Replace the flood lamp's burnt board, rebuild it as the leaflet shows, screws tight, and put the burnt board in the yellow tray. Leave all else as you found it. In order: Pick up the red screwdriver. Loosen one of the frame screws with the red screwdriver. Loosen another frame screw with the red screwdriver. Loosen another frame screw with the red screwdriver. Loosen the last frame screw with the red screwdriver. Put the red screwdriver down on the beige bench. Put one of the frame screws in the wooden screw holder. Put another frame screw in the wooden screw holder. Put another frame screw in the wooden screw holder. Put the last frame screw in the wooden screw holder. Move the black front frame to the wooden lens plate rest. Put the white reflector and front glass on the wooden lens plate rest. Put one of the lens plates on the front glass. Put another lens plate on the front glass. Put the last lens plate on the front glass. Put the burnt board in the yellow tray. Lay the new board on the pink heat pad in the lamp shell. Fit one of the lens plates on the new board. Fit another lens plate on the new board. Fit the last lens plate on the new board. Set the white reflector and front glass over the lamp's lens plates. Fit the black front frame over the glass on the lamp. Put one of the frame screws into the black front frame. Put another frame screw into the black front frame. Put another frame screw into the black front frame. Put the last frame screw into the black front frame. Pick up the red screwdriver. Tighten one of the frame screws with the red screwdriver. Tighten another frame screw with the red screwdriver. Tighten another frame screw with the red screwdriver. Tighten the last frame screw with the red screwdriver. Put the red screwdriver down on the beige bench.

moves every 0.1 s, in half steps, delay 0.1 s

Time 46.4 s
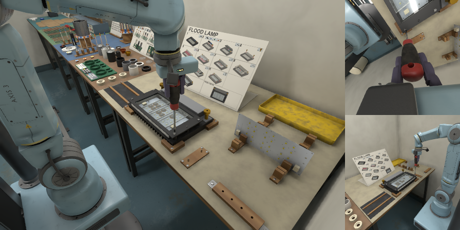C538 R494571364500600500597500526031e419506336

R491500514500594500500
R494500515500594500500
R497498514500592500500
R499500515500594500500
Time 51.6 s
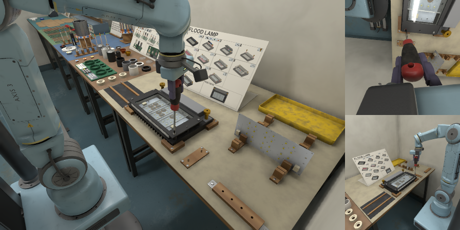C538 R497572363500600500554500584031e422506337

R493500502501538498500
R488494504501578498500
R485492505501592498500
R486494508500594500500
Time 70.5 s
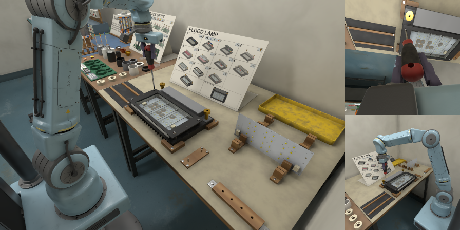C538 R469571442500600500583500444031e438513368

R505500515501600498500
R510500514500600500500
R513500511502602501500
R514500509502606501500
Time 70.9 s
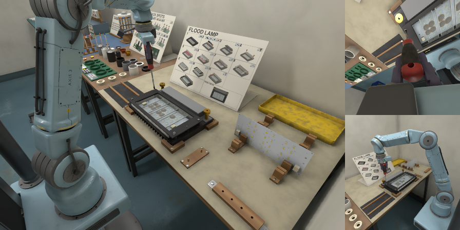C538 R470571446500600500521500402031e437514372

R514500507500606500500
R518500504500604500500e503506510
R517498500501606498500
R519500494501604498500
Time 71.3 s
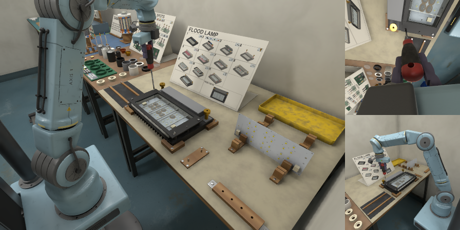C538 R473571448500600500443500418031e437516375

R515504493500606500500
R512508490502606501500
R509510493503578499500
R500506500501498498500
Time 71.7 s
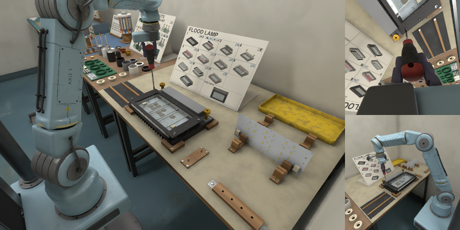C538 R477572446500600500401500484031e436516377

R492506510498426499500
R488506509498398499500
R485506505500392500500
R484504503500390500500
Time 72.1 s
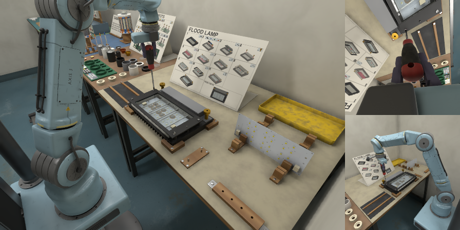C538 R476572447500600500412500453031e436516376

R483504500498390499500
R484504496498392499500
R486504493498392499500
R488504491498394499500
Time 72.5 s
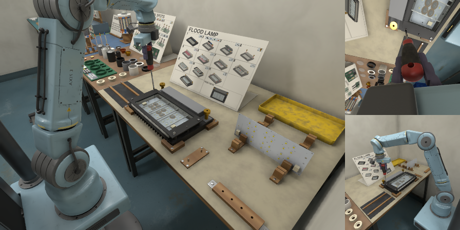C538 R472572447500600501474501403031e437515374

R490504488498394499500
R492504486499396497500
R495504485499396497500
R499504485499396497500
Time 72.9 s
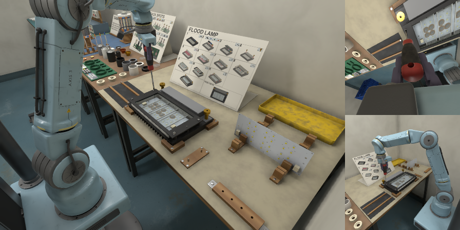C538 R469572444500600500550501414031e438514370

R504504484501398498500
R506504485501400498500
R507504486501402498500
R511504487501400498500
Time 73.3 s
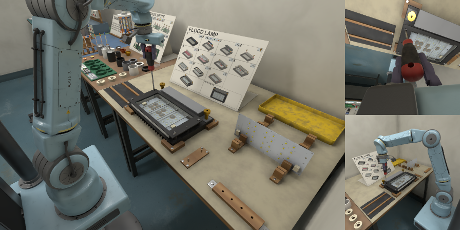C538 R469572441499600500596501472031e439513366

R512504490501400498500
R514504492501402498500
R515504493501400498500
R518504498501402498500
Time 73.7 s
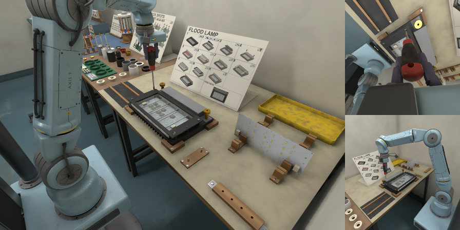C538 R471572438499600500590501544031e440513364

R517504500501402498500
R518504502501400498500
R517504506501398498500
R516504508500402500500
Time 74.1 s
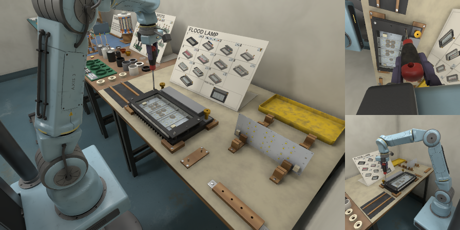C538 R475572438500600500537500593031e444513364

R511504506502436501500
R506504502503476499500
hold
hold
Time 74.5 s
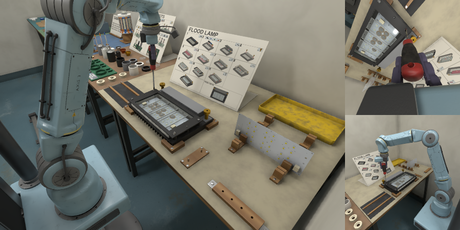C538 R477572439500600500490500600031e447514364

R494498498501542498500
R489494494501584498500
R485492494501598498500
R484494498501596498500
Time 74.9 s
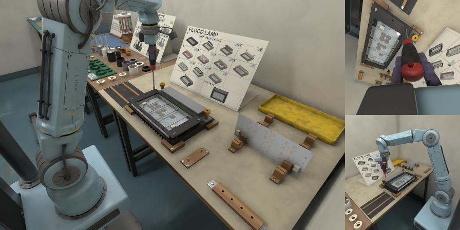C538 R476572438500600500522500598031e445514364

R483498500500596500500
R484500503500596500500
R485498505500598500500
R486498510500596500500
